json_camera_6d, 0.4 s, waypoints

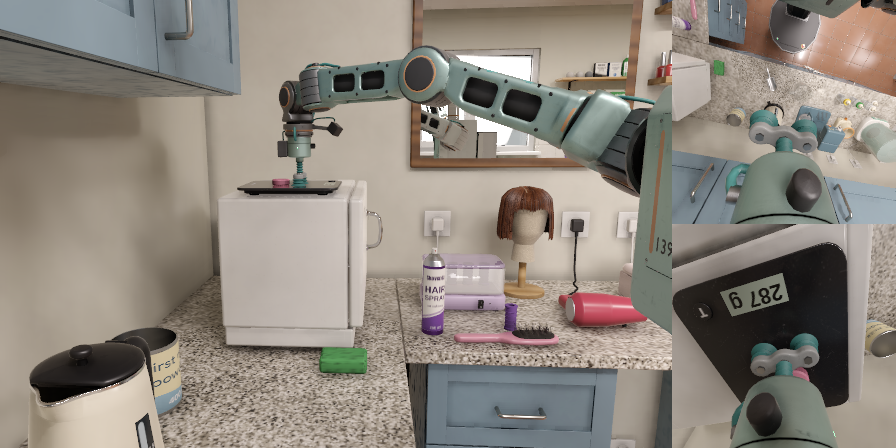R -81 -90 1141, 1 98 18, -9 18 -98, 0. L 97 -366 455, 1 98 18, -8 18 -98, 40. Camera 474, -1 -98 -18
{"right": {"position": [-0.081, -0.090, 1.141], "rotation": [0.996, 0.008, -0.086, -0.086, 0.182, -0.980], "gripper": 0.000}, "left": {"position": [0.097, -0.366, 0.455], "rotation": [0.997, 0.006, -0.080, -0.080, 0.180, -0.980], "gripper": 0.040}}

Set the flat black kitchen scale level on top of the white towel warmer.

{"right": {"position": [-0.081, -0.086, 1.142], "rotation": [0.996, 0.001, -0.088, -0.086, 0.191, -0.978], "gripper": 0.040}, "left": {"position": [0.096, -0.366, 0.455], "rotation": [0.997, 0.006, -0.080, -0.080, 0.179, -0.981], "gripper": 0.040}}
